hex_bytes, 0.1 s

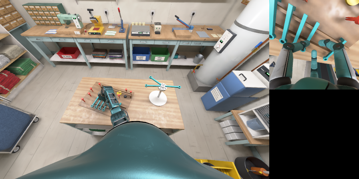R -271 797 411, 0 100 -1, 95 0 -33, 30, tips 0 -23 152, 21 12 152, -20 12 153. Base. Head 3 55. Camera 1682, 0 82 58, 100 0 0

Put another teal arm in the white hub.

7FC7DC848800800800CC2800800800800800800800800800800800800800800
